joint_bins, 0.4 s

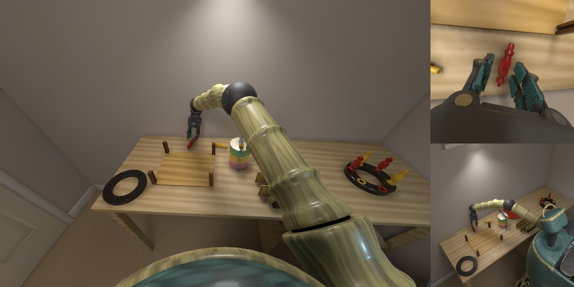R joints 107 -6 18 47 -2 -65 37, 959 32 80, -13 21 -97, 42 90 13, 43. Torso joints 681. Base. Head -8 40. Camera 134 -12 699, 76 -11 -64, -14 -99 0

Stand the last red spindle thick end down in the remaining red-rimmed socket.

122 126 127 120 128 126 128 97 128 128 128 128 128 128
